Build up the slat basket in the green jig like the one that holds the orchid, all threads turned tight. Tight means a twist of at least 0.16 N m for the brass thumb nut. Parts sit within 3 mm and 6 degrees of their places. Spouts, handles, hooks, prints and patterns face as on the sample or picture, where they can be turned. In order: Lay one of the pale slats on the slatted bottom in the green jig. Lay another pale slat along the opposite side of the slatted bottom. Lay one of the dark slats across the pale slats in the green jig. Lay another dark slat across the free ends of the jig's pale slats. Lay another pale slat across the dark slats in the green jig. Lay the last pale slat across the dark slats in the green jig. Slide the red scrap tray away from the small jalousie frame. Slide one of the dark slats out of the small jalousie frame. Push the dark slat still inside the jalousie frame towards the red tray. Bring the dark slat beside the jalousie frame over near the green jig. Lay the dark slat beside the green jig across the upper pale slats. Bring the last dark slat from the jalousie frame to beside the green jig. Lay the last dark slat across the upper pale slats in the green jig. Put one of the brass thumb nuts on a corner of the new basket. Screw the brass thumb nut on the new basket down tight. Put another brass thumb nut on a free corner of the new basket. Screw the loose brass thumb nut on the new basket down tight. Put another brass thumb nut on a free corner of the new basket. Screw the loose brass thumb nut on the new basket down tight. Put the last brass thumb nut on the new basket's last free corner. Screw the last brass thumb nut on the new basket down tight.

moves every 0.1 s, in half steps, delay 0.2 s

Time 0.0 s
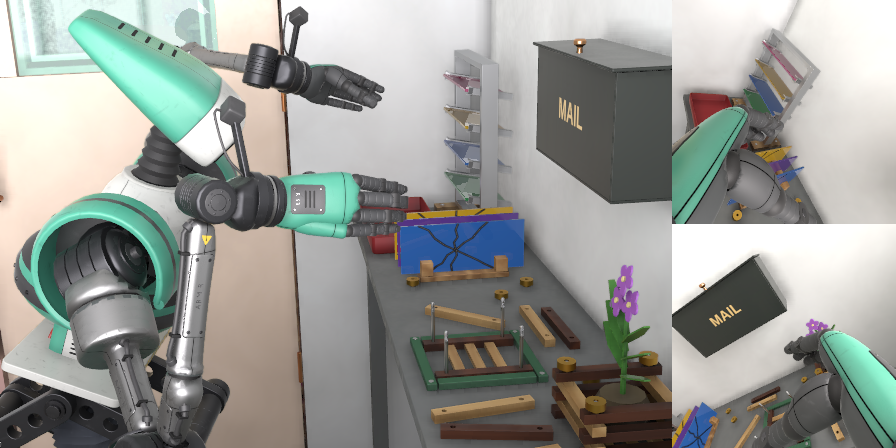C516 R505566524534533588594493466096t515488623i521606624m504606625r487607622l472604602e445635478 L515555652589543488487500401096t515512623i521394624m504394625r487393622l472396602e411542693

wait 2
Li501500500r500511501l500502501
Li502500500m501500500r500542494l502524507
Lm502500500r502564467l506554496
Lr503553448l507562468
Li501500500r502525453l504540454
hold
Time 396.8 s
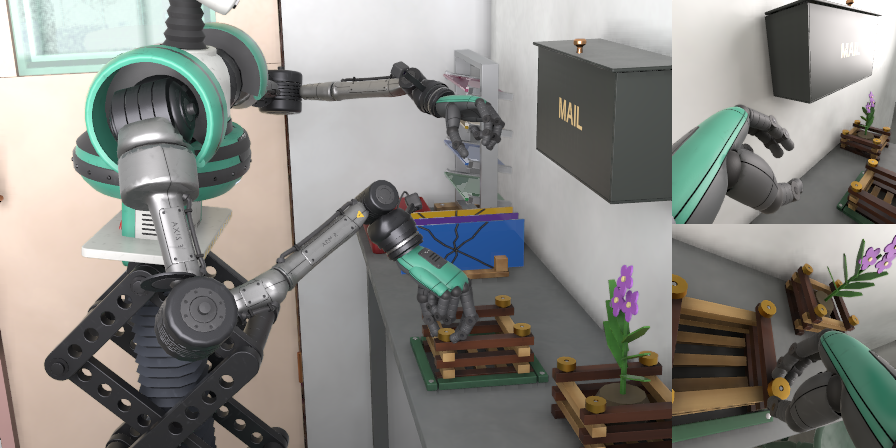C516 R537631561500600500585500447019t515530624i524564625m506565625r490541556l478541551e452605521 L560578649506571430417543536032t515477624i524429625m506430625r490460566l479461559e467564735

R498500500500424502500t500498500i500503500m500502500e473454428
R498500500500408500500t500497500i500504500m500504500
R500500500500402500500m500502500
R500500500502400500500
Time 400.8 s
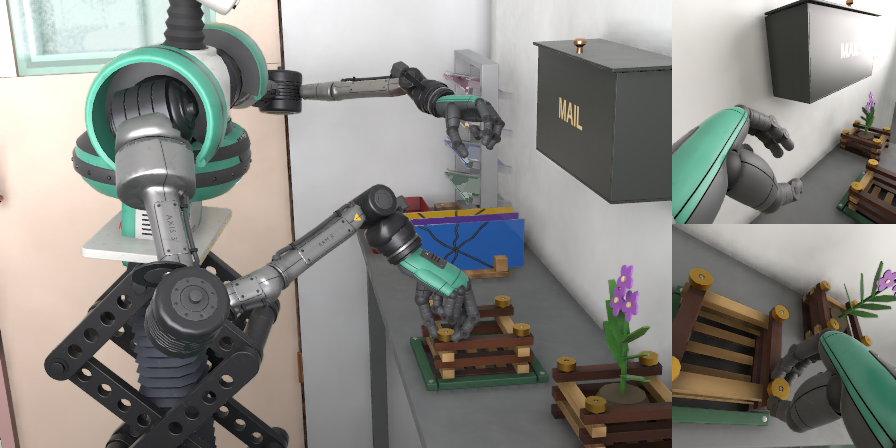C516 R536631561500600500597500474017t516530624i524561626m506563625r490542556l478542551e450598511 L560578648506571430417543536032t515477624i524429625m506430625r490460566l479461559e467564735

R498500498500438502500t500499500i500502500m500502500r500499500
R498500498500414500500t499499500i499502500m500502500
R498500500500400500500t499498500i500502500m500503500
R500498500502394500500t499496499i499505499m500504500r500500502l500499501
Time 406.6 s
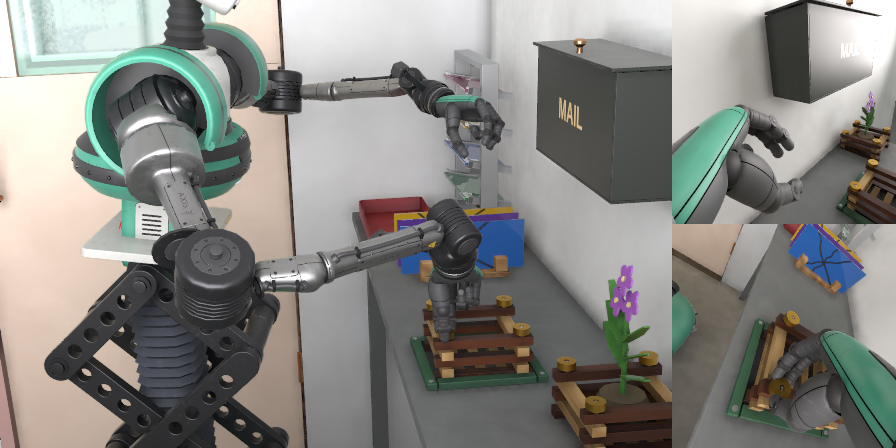C516 R536631561499600500518501598016t514533623i524562624m505565625r489543556l478542551e460584502 L560578648506571430417543536032t515477624i524429625m506430625r490460566l479461559e467564735

R500498500500542500500
R500498500500542500500
R500498500500542500500t510527489i497488496
R500498500500536500500
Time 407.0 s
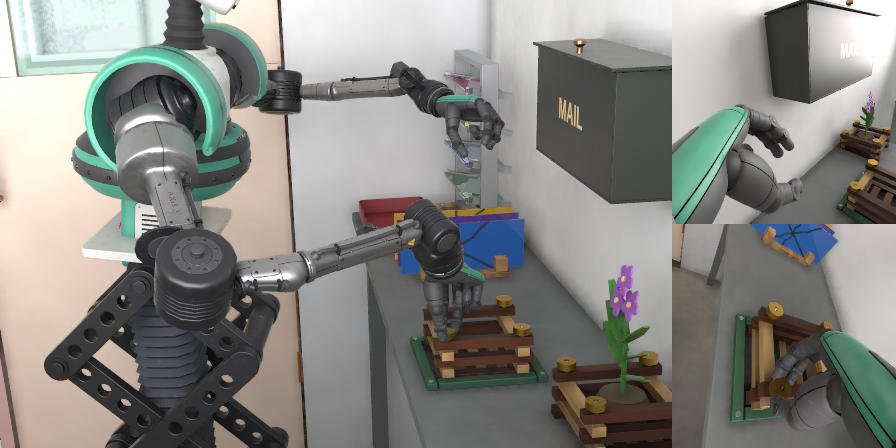C516 R536631561499600500549501587015t513533623i524562624m505565625r489543556l478542551e455583499 L560578648506571430417543536032t515477624i524429625m506430625r490460566l479461559e467564735

R500498500500526500500
R500500500500490500500
hold
hold
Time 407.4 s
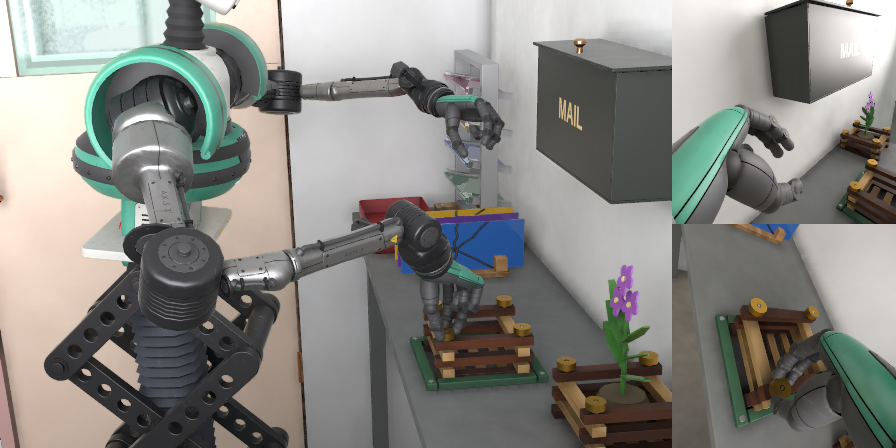C516 R536631561499600500557501582015t513533623i524562625m505565625r489543556l478542551e453582498 L560578648506571430417543536032t515477624i524429625m506430625r490460566l479461559e467564735

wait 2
Rt506515495i499493498m500491497
Rt501501500i500499500m500499500
Rt500499500i500501500m500501500
Rt500499500i500502500m500501500
Rt501499500i500503500m500502500
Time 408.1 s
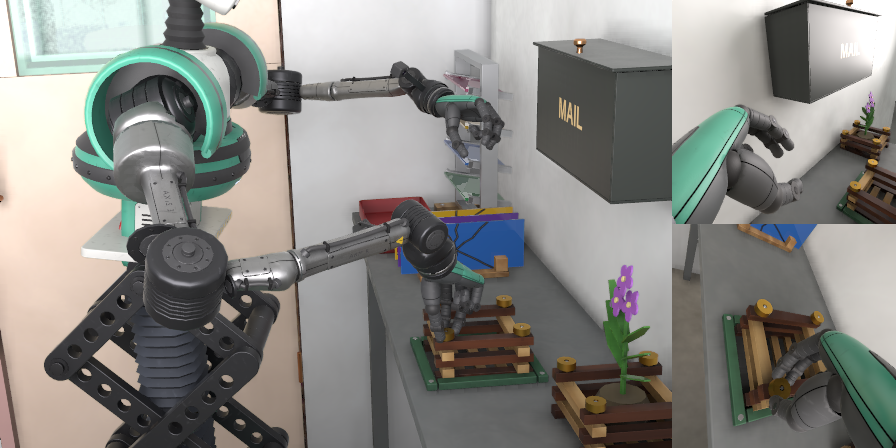C516 R536631561499600500554501584019t513531624i524563625m505566626r489543556l478542551e453582498 L560578648506571430417543536032t515477624i524429625m506430625r490460566l479461559e467564735

Rt501498500i500503500m500502500
Rt501496500i499504500m500504500
hold
Rt501496500i500501500m500501500r500500503l500499501
Ri500501500m501499499r500498506l501498505
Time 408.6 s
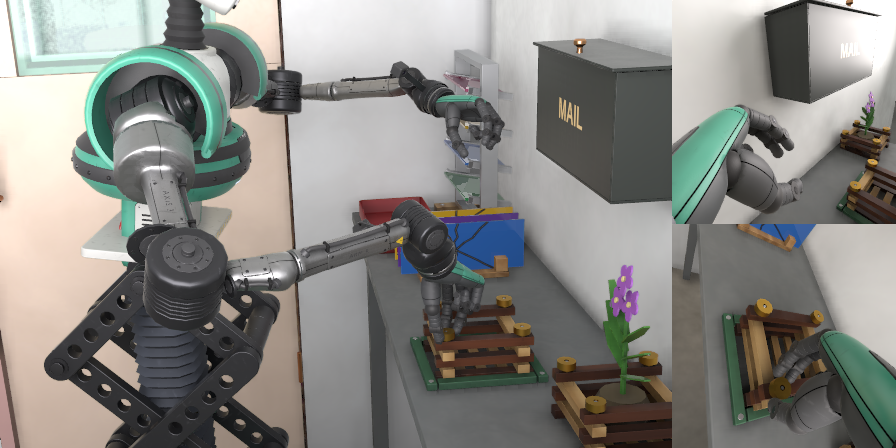C516 R536631561498600500554501584027t514527624i523568625m505571626r489543556l478542551e453582498 L560578648506571430417543536032t515477624i524429625m506430625r490460566l479461559e467564735

Rr500499504l501499504
Rm501499500r500498506l501499506
Rr501498503
Rr501498503l501499504
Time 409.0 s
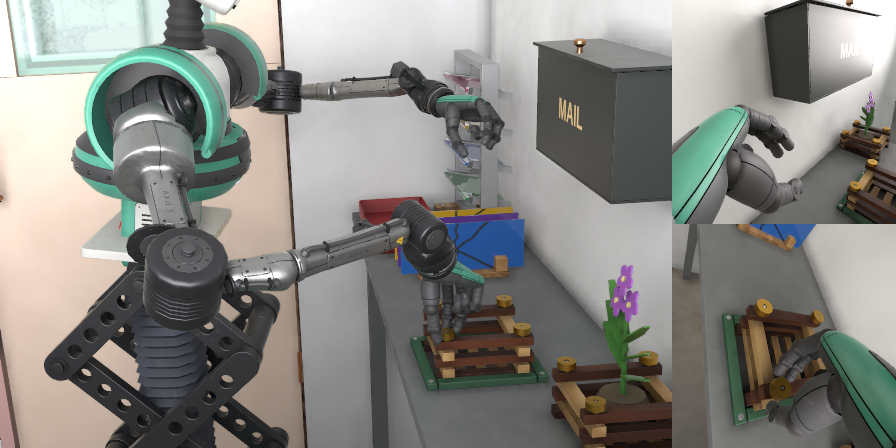C516 R536631561498600500554501584029t515525624i523569625m506570625r490542562l478540555e453582498 L560578648506571430417543536032t515477624i524429625m506430625r490460566l479461559e467564735

Rr500500502l500500502
R500490498t500498501i500502501m500501500r500500502l500500501
R499472490502504500500
R502462470510512503500t500499500
R503464436519524507500
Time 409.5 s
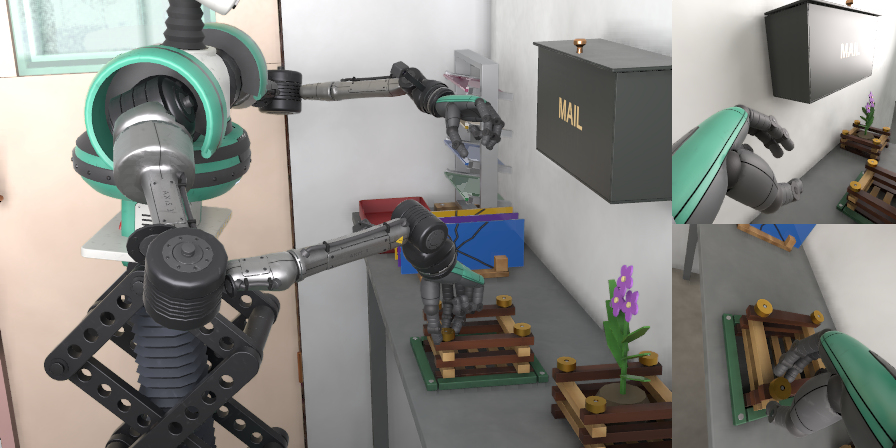C516 R536629561498600500554501584031t515524624i523570625m506570625r490540566l478539559e453581497 L560578648506571430417543536032t515477624i524429625m506430625r490460566l479461559e467564735

R504472408527534510500
R504480394533540508500
R501488389534542504500
R493492388534542501500
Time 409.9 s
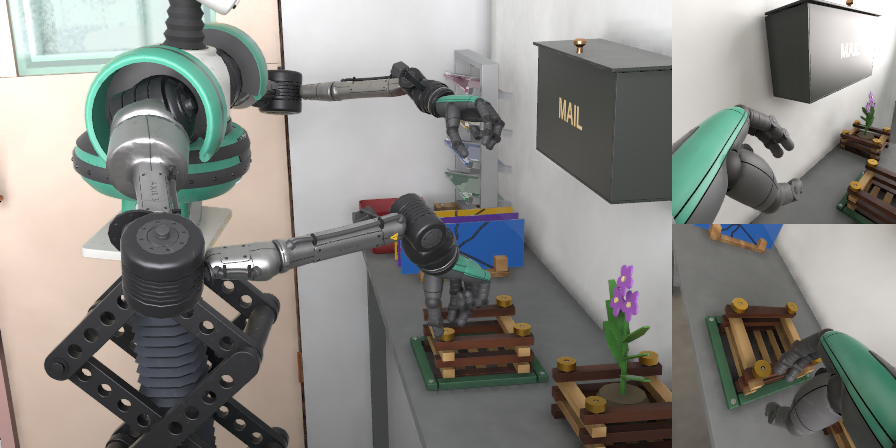C516 R536622547495599516570492571032t515524624i523571626m506571625r490540566l479539559e444572491 L560578648506571430417543536032t515477624i524429625m506430625r490460566l479461559e467564735

R487494399530538500500
R484494423523530497500
R482496441519524496500e451512506
R479498445518522498500e447544517
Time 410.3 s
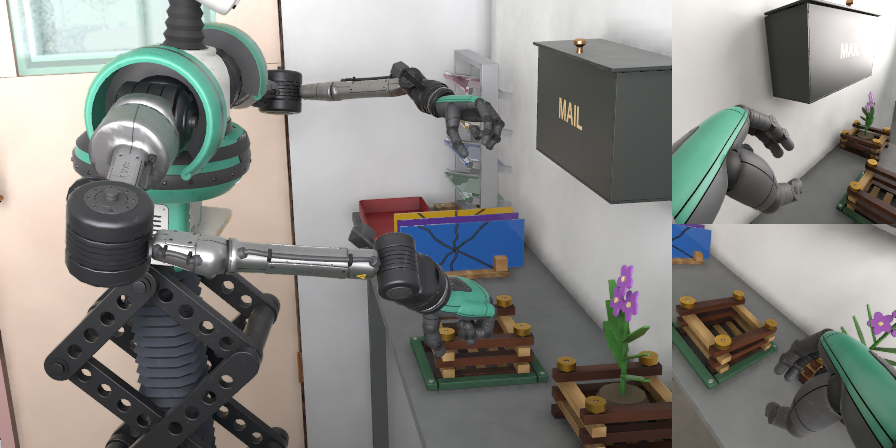C516 R535620524504592540588478543032t515524624i523571626m506571625r490540566l479539559e432562487 L560578648506571430417543536032t515477624i524429625m506430625r490460566l479461559e467564735

R471496432521526495500e436558528
R459494418525534491500e422560538
R445496410528538490500e417560547
R441496413526538485500e424556554
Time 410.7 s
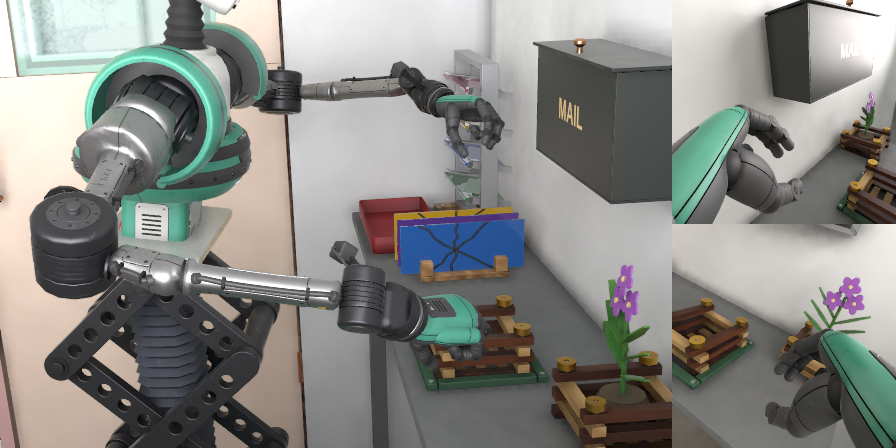C516 R531619513515585550592470524032t515524624i523571626m506571625r490540566l479539559e419573493 L560578648506571430417543536032t515477624i524429625m506430625r490460566l479461559e467564735

R451496431522532487500
R466498453515522490500
R481500475509512495500
R493500489
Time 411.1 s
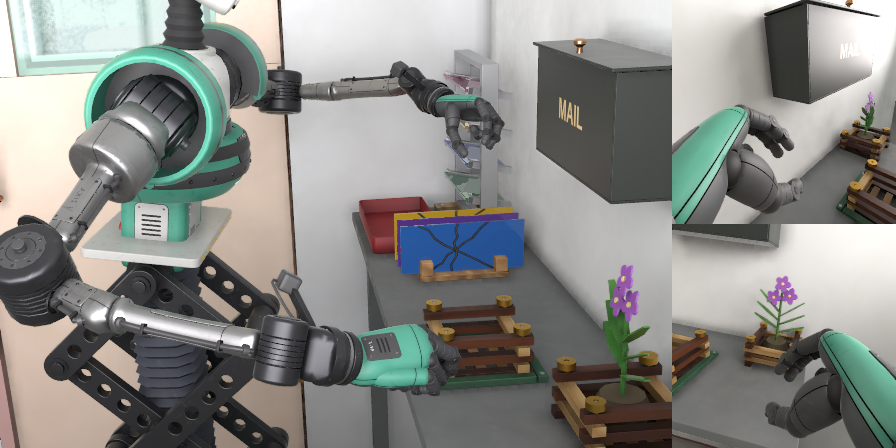C516 R521617496536573558591460494032t515524624i523571626m506571625r490540566l479539559e406582502 L560578648506571430417543536032t515477624i524429625m506430625r490460566l479461559e467564735

hold
hold
hold
hold
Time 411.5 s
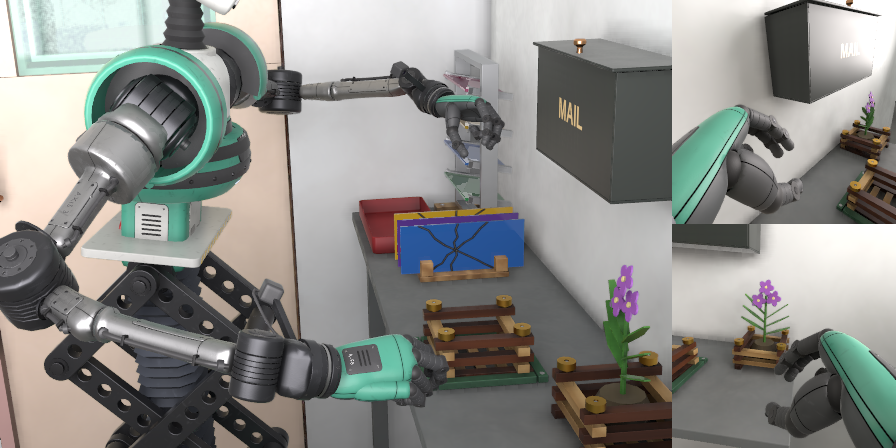C516 R519618494539571558590459490032t515524624i523571626m506571625r490540566l479539559e405583503 L560578648506571430417543536032t515477624i524429625m506430625r490460566l479461559e467564735

hold
hold
hold
hold
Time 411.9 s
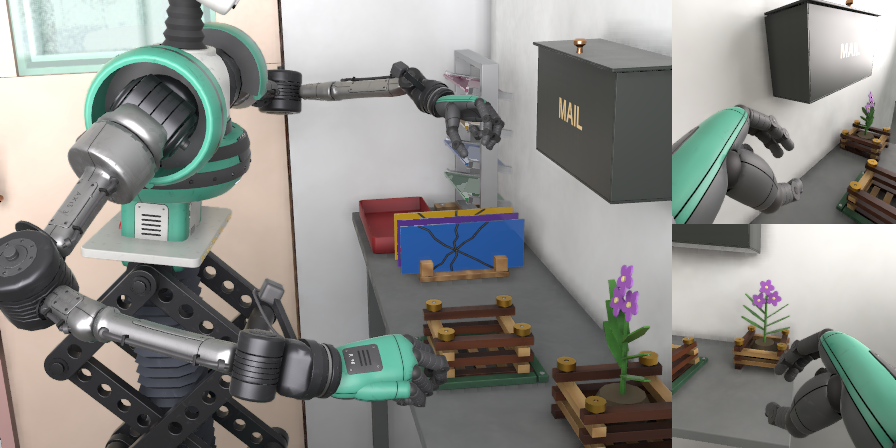C516 R519618494539571558590459490032t515524624i523571626m506571625r490540566l479539559e405583503 L560578648506571430417543536032t515477624i524429625m506430625r490460566l479461559e467564735

hold
hold
hold
hold
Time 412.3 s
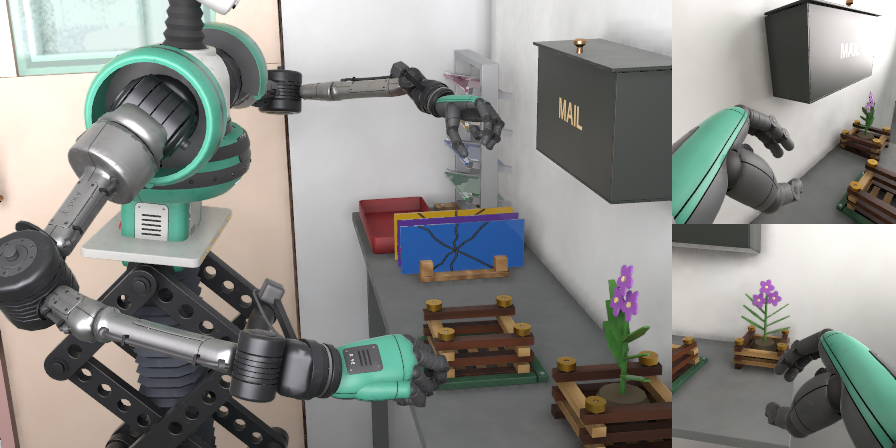C516 R519618494539571558590459490032t515524624i523571626m506571625r490540566l479539559e405583503 L560578648506571430417543536032t515477624i524429625m506430625r490460566l479461559e467564735

done
